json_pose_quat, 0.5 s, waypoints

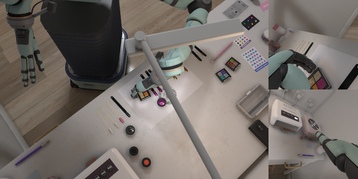R 467 17 1029, 0 0 -100, 100 0 0, 24, tips 47 87 63, 22 118 84, 3 129 86. L 446 337 764, 1 -2 -100, -52 85 -2, 54, tips 12 -6 104, 18 -73 105, 4 -72 105. Camera 756 336 1648, -33 -3 -94, -10 100 0
{"right": {"position": [0.467, 0.017, 1.029], "rotation": [0.000, -0.707, -0.708, 0.001], "gripper": 0.024, "thumb": [0.047, 0.087, 0.063], "index": [0.022, 0.118, 0.084], "middle": [0.003, 0.129, 0.086]}, "left": {"position": [0.446, 0.337, 0.764], "rotation": [0.001, -0.271, 0.963, -0.009], "gripper": 0.054, "thumb": [0.012, -0.006, 0.104], "index": [0.018, -0.073, 0.105], "middle": [0.004, -0.072, 0.105]}}

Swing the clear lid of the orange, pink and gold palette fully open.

{"right": {"thumb": [0.046, 0.087, 0.063], "index": [0.023, 0.121, 0.081]}, "left": {"position": [0.446, 0.337, 0.763], "rotation": [0.001, -0.271, 0.963, -0.011], "gripper": 0.032, "thumb": [0.013, -0.009, 0.104], "index": [0.018, -0.064, 0.105], "middle": [0.004, -0.066, 0.105]}}
